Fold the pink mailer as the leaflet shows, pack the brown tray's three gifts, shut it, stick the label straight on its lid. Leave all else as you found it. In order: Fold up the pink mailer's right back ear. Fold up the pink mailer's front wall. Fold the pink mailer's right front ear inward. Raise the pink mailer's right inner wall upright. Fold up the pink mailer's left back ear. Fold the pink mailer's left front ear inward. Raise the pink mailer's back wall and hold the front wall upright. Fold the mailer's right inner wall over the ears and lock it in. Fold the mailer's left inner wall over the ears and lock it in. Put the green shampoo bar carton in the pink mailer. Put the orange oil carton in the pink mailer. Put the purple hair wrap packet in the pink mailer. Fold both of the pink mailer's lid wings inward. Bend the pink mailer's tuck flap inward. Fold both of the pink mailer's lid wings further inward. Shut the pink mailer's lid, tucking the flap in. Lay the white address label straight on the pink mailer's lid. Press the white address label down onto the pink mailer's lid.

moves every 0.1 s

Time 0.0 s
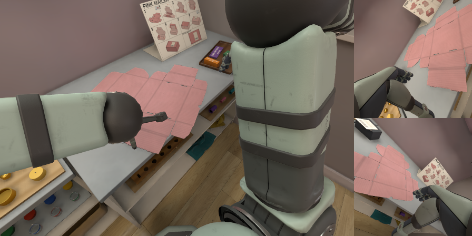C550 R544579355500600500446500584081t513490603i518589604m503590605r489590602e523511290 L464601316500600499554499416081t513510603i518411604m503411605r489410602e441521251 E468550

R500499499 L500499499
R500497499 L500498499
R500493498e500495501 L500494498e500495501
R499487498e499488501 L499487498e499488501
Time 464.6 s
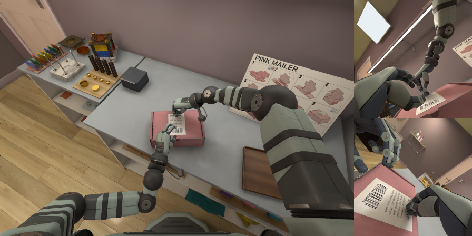C555 R500655362477597498406478527000t511549599i517539602m504533600r489543602e555574309 L497648334541547578515581443029t513482604i520441605m505440606r492466555e423638262 E500554

Rt500492502i502505504m498508504
Ri502503502m498508504
Rm498508504
Rt499493502i501501500
hold
Rt498493502i501502501 L501500500
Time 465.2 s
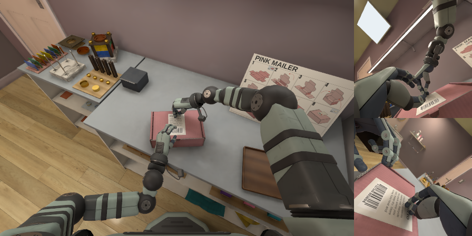C555 R500655362477597498406478526000t512547598i520542605m504534600r489543602e555574309 L497648334541547578515581443029t513482604i520441605m505440606r492466555e422638262 E500554

hold
L501500500
hold
Rt497494501i501502500
L501500499
R502504497t497494501 L497499499t500497500i500503500m500504499
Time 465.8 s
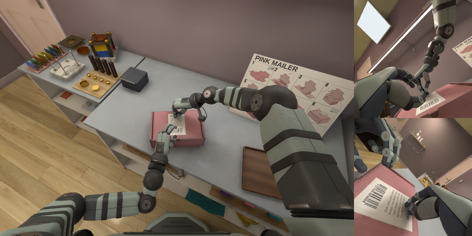C555 R500655362477597498406478526000t512546598i520542605m504534599r489543602e555574309 L497648334541547578515581443029t513482604i520441605m505440606r492466555e423638262 E500554

R503503497 L490499499t500496500i500504500m500506499
R503501497498501499500t496494502 L482498499t500496500i500504500m500505500
R503498496i501504501 L474498499t500496500i500504500m500503500
R503496495498501499500t496494502 L471500500t499500500i500499500m501500500
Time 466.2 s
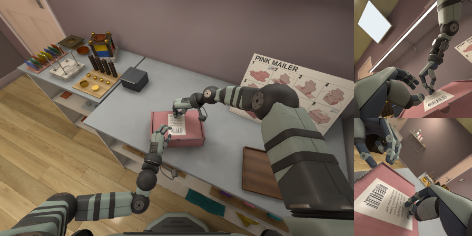C555 R500655361478598497406480528000t512546597i521542605m504534599r489543603e555572308 L490648333541547578515581443020t513477604i520445605m505446605r492466555e416635261 E500554

R502494495499501500500 L472503503t500495499i500502500m500503499r500500499
R501495493 L478507504t499500500i500501500m500501500r499500500
R501497491 L485510503t500498500i500501500r499500500
R501500491t496494502 L492510501t501492498i499504499m500504499r500500499
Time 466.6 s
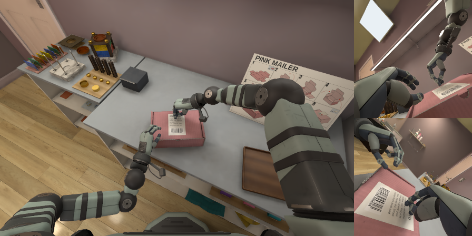C555 R501653359478598497406480529000t512546597i521545606m504534599r489543602e556568308 L480650335541547578515581443017t512476604i520446605m505447605r491466555e409631260 E500554

R501501492t495485503i501499500m499509504 L497508500501500500500t500501500i500499500m500499500r501500500
R501502494t495487503 L500506499t500495499i500503499m500502499
R500502496t495486503i500498500 L501503499500500500500t499503502i500499501m500498501
R500502498t495487503 Lt500502501
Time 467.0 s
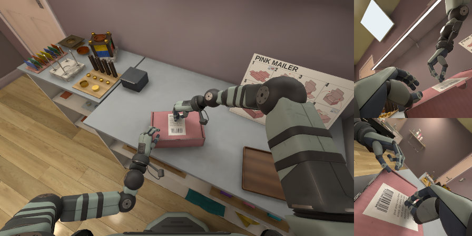C555 R501654357478597497406480529000t513540597i522544606m504537600r489543602e556568308 L480653335541547578515581444011t513472604i520448605m505448604r492466555e409631260 E500554

Rt495488503i499499500m499506504 Lm500498501
Rt496490502i498499500
Rt499495500i498497499m500503500
Rt502508497i497492497m500499498
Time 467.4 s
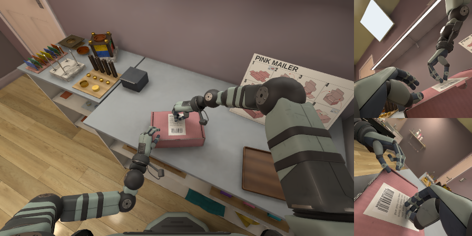C555 R501655357478597497406480529002t508528600i520543606m503544604r489543602e556568308 L480653335541547578515581444016t513475604i520447606m505446605r492466555e409631260 E500554

Rt504519493i497486494m501496497
Rt504520493i498488494m501495498
Rt503514495i500490495
Rt504505498i503495498m500498499
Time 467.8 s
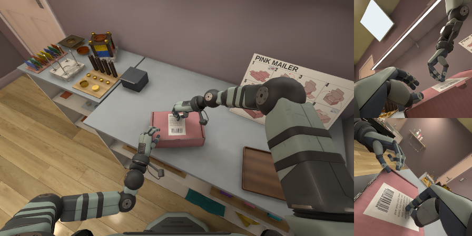C555 R501655357478597497406480529000t508537598i515536603m503543603r489543602e556568308 L480653335541547578515581444016t513475604i520447606m505446605r492466555e409631260 E500554

Rt503497502i503501501m500499500
Rt502490503i503505502m500501501 L500500499
Rt501492503m500500501 L500502499
Ri500502501 L500505499
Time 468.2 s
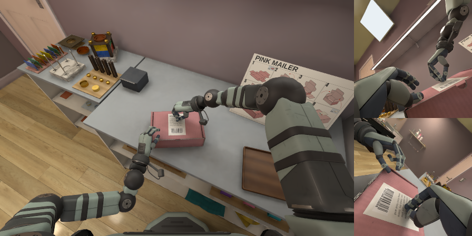C555 R501655357478597497406480529000t510531600i518538604m503544604r489543602e556568308 L479654335541547578515581444016t513475604i520447606m505446605r492466555e409632260 E500554

Rt502507499i500497499m500497499 L501505499
Rt503518494i498491496m500494498 L501505499
Rt504522491i498488494m501493497 L501506499
Rt503516494i498491496m501495498 Lt499504501
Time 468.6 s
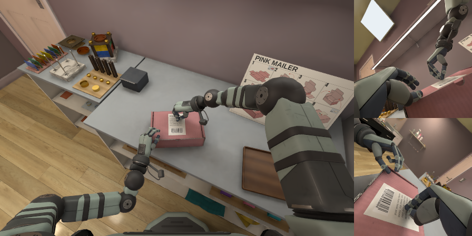C555 R501655357478598497406480529000t510536600i517537604m503541604r489543602e556568308 L479655335541546579516581444011t514470604i520447606m505446605r492466555e410632260 E500554

Rt503506498i501496498m501497499 Lt498506501
Rt502497501i502501501m500499500 Lt497508502
Rt502493501i502504501m499500500 Lt497509502
Rt501494501m500499500 Lt497510502
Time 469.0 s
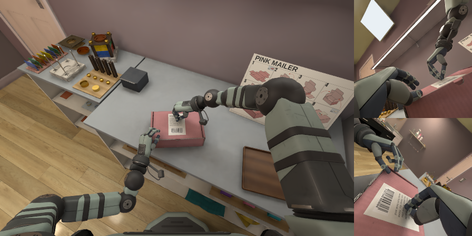C555 R501655357478597497406480529000t510535600i519538604m503542605r489543602e556568308 L479655335541546578516581444011t514470604i520447606m505446605r492466555e410632260 E500554

Rm500499500 Lt497511501
R501501499t501502501i500499500m500498500 L501505500t497511501
R501503499t502513496i499492497m500496498 Lt496512501
R501504500t503522491i498486494m501493496 Lt496513502
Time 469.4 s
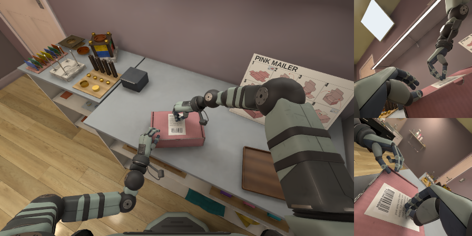C555 R501655357478597497406480528000t511533601i519539605m503541604r489543602e556569309 L479655335541546579516581444011t514470604i520447606m505446605r492466555e410632260 E500554

R501504499t503518492i498489495m501494497 Lt495514502
Rt502508497i499495498m500497499 Lt495515502
R501504494t502499500i502500500m499500500 Lt495515501
R501504489t502494501i503503501m499501501 L501505500t495516501
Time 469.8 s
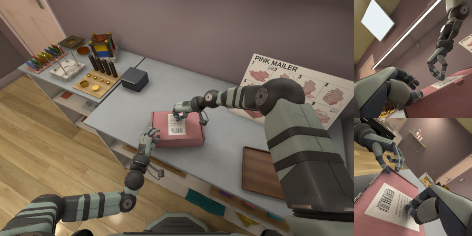C554 R501655357478597497406479528000t510536601i518538604m503541604r489542602e556568309 L479655336541546579516581444013t513472604i520447606m505446605r492466555e410632260 E500554

R501504486t501495501i501503501
R501503484i501503501 Lt495516501
R502503484 Lt495516501
R501504484 L501505499
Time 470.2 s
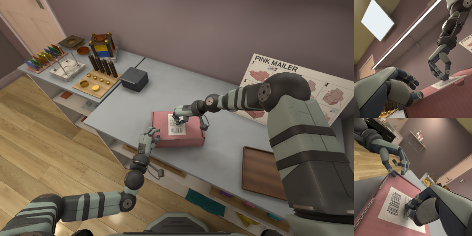C554 R501655352478597498406479529000t510532601i519539604m503541604r489542602e556564308 L479655336541546579516581444014t513473604i520447606m505446605r492466555e410632260 E500554

R501504484t501502500i500501500m500499500 Lt495517501
R501503484t502513496i499494498m501496499
R502503484t503522490i499489495m501494497
R502503484t503515494i499493497m501496498 L501505499t495516500
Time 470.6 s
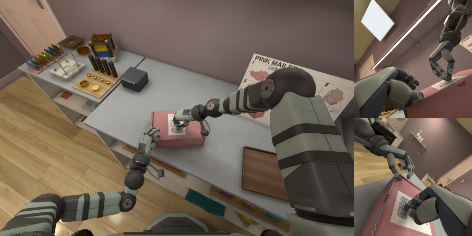C555 R502655346478597497406479529000t510536601i518537604m504540604r489542602e556561308 L479654336541546579516581444015t513474604i520447606m505446605r492466555e410632260 E500554

R501503484t502504498i501498499m500498499
R501503483t501495501i503504501m500500501 Lt495516500
R501503485t500494501m499501501
R501503490i500505502
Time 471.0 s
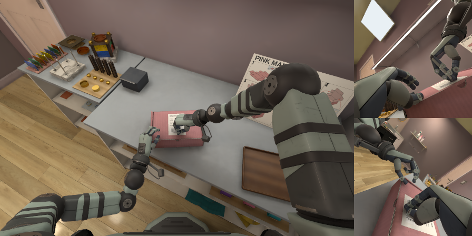C555 R502656340478597498407479529000t510533601i519537604m503541604r489542602e556558307 L479654336541546579516581444017t512476604i520447606m505446605r492466555e410632261 E500554

R500503494 L501505498t495515501
hold
Rt502508498i499496498m501498499
Rt503518493i498490495m501495497
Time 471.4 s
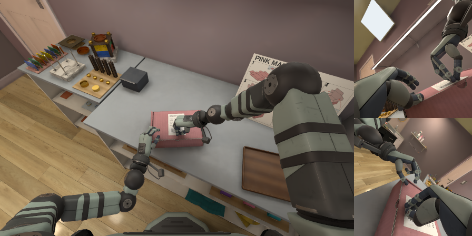C555 R502656339478597497406479529000t511532601i519540605m503541604r489542602e556558307 L479654336541546579516581444018t512477604i520447606m505446605r492466555e410632260 E500554

Rt504522491i498487494m501493497 Lt496513501
R499503497t502512495i498494497m500496498 L500505499t497512501
R495503497t501501500i498500500m500498500 Lt497511501
R490503497t501493502i501503501m500501501 Lt497510501
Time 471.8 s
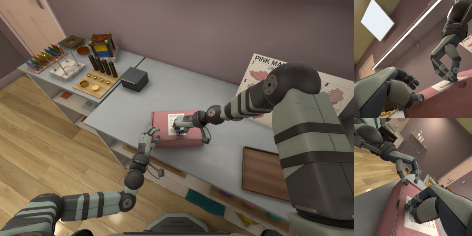C555 R501656339478597497406479529000t511538600i519537604m503540604r489542602e555558307 L479654336541546578516581444019t512478605i520447606m505446605r492466555e409632261 E500554

R485503498i499504502 Lt497509501
R485503500t500495501
R488503504 Lt498508500
R492503509 L501505499
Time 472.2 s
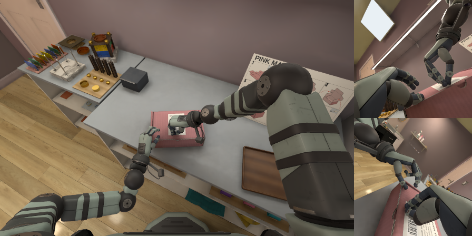C554 R496656340478597497406480529000t512532602i518540605m504538603r489541602e552559307 L479654336541546578516581444018t512477605i520447606m505446605r492466555e410632261 E500554

R496503514 Lt498508500
R498503517t501508498i500495498m500500501 L501505499t498508500
R499503519t502518493i498489495m500497499
R500503519t503522490i498487493m500496498 L501505499
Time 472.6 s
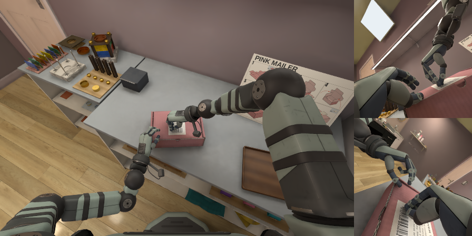C554 R494656346478597497406479528000t512534601i518538604m504538603r490541602e551562308 L479654336541546579516581444016t513475604i520447606m505446605r492466555e410632261 E500554

R501504519
R501504518t504519491 L501505499t497510501
R501504519t505518492i499488494
R502504518
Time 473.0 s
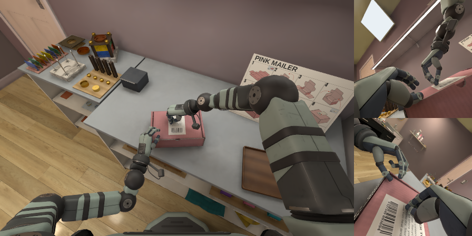C554 R494655354478597497406479528000t510538601i517538604m502538603r490541601e551568309 L479654336541546579516581444015t513474604i520447606m505446605r492466555e410632261 E500554

R504504515 L501506499
R509504511t504515493i499489495m501497499 Lt497509501
R515504506t503507497i499495498m501499501
R520504502t502499500i501499500m501501501r500499500 L501505500
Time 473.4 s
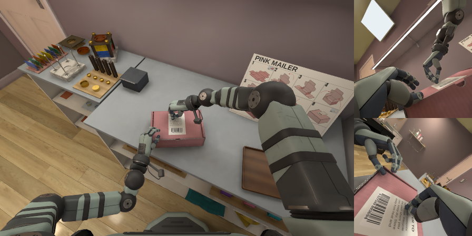C554 R497655359478597497406479528000t510538601i517538604m502540604r489542602e553571309 L480655336541546579516581444015t513474604i520447606m505446605r492466555e410632261 E500554

R522505500t502495501i502502501m500501501r500499500
R521505499t501495501m500501501
R519505497m500500501
R515504492
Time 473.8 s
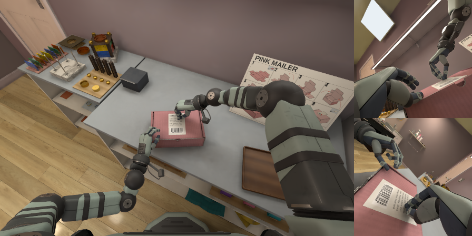C554 R504655359477597498406479528000t511534602i519540605m503542605r489541602e558570309 L480655336541546578516581444015t513474604i520447606m505446605r492466555e410632261 E500554

R509505486t501502499i500498499m500498499 Lt496509501
R505505481t502513495i499492497m501494498r501499499
R503504479t503522489i499487494m501492496r501497498
R502504479t502515493i498492496m501495498r501498499
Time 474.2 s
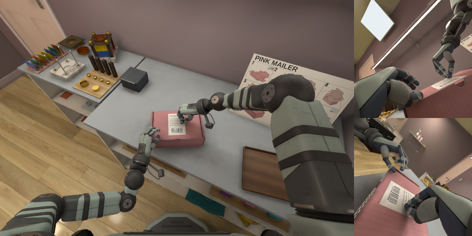C555 R506655353478597498406479529000t511537601i518538604m503540604r490540601e558565308 L479655336541546578516581444014t513473604i520447606m505446605r492466555e410632261 E500554

R501504479t501504499i500497499m501498500r500501500
R502503479t502495502i503503501m501500501
R502504478m500500501r499502501
R501504479t500495501
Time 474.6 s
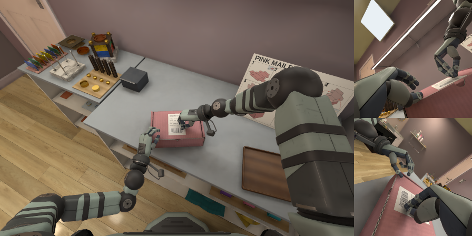C555 R507655345478597498406479529000t511535602i519539604m503541605r490541601e558560307 L479655336541546578516581444014t513473604i520447606m505446605r492466555e410632261 E500554

R501504479t500497500
R501504482i501503501
R501503488
R501503493
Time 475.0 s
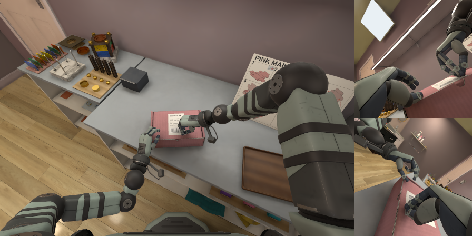C555 R507656339477597498407479529000t510533601i519539604m503540605r489541602e558558307 L479655336541546578516581444014t513473604i520447606m505446605r492466555e410632261 E500554

Ri500502501
Rt501500501m501500500 Lt497509502
R501503498
Rt501508498i499496498m501498499r501499499 Lt497509501
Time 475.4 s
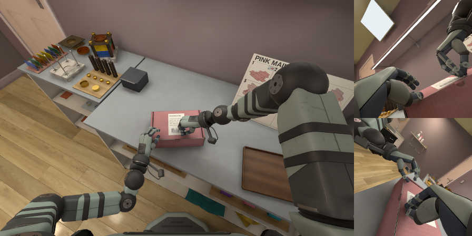C555 R507656339478597497406479529000t511533602i519541605m504540604r489541602e558557307 L479655336541546578516581444015t513474605i520447606m505446605r492466555e410632261 E500554

R501501498i500496498m500499499r501500500 L501503499t497512501i500497500m500498500
R501498498t500498500i500505501m499507501r500508501 L501500499t498517500i500494500m500494500
R503492499t499487501i501516502m500512501r500512501 L499494499t498520500i500493500m500493500
R507484499t499482502i501519502m500515501r500515500 L497488498t498520499m500495500
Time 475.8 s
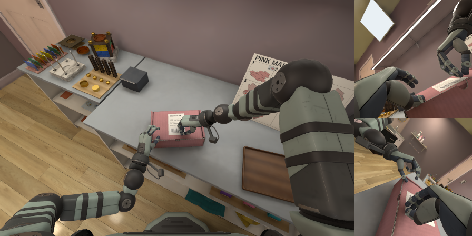C555 R508653338478597497406480529007t511529602i520548606m503548605r490549602e558556306 L479653335541547578516581443030t512484605i520441606m505441605r492466555e409631260 E500554

R514479499t500485502i499516501m500512500 L491482496t498516499
R524477499m500510500r500508500 L482478494
R534477498t501497501i498504499r500506500 L472476493t501495501
R542479498 L464477492t502488501e467474488
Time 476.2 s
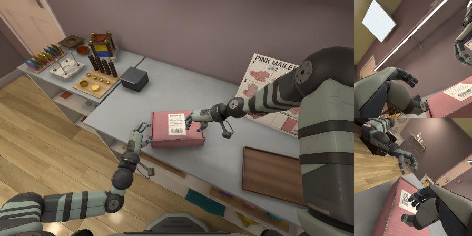C555 R520644338478597497406480529030t511518604i518560606m503560605r490560602e565548303 L470644333541547578515581443041t511493605i520439606m505439605r492466555e401625259 E500554

R547480499t501500500 L460478492t502488500e466470485
R549480499t501500500 L461479492t501492500e469469485
R547480499 L468483493
R544481499 L477488495
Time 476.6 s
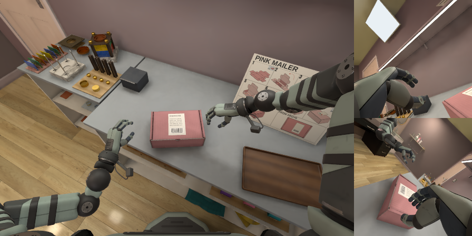C555 R540635338478597497406479529031t512518604i518561606m503561605r490561602e576542298 L455636330541547578515581443031t512483605i520439606m505439605r492466555e388612253 E500554

R538484499 L487492497
R527489499 L495496498
R516494499 L499499499
hold
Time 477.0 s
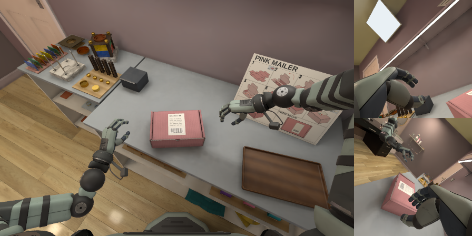C555 R550631338478597497406480529031t512518604i518561606m503561605r490561602e583540294 L452634330541547578515581444030t512482605i520439606m505439605r492466555e385609251 E500554

R501499499
hold
hold
hold
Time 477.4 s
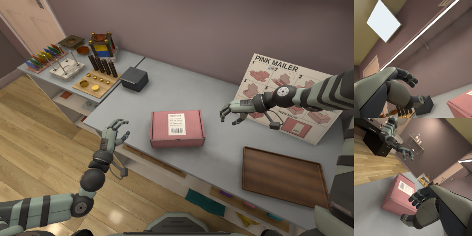C555 R550631338478597497406480529031t512518604i518561606m503561605r490561602e583540294 L452634330541547578515581444030t512482605i520439606m505439605r492466555e385609251 E500554

hold
hold
hold
hold
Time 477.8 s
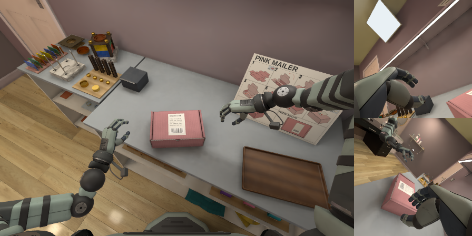C555 R550631338478597497406480529031t512518604i518561606m503561605r490561602e583540294 L452634330541547578515581444030t512482605i520439606m505439605r492466555e385609251 E500554

done
